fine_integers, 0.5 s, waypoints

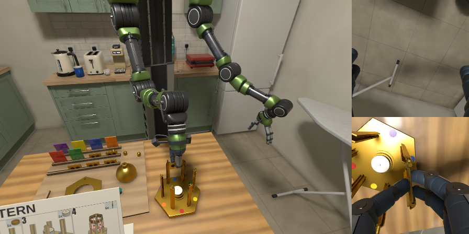R 669 -227 1000, -11 3 -99, -96 26 11, 0, tips 0 -7 145, 12 7 146, -12 7 146. L 568 400 839, 0 0 -100, -100 0 0, 126, tips 0 75 145, 12 -74 147, -12 -74 147. Base. Camera 1056 -428 1484, -75 38 -54, 45 89 1
66928,-22690,100001,18605,-24437,-1333,0,0,-738,14503,1152,730,14628,-1151,717,14642,56777,39957,83876,22197,-22224,-22,12610,0,7519,14543,1151,-7410,14652,-1152,-7410,14652,0,0,0

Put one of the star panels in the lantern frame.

66805,-22670,91695,18670,-24507,-1288,0,0,679,13854,1151,-504,14078,-1151,-523,14013,56798,39948,83868,22206,-22233,-26,12610,0,7519,14542,1152,-7410,14652,-1152,-7410,14652,2,11,2
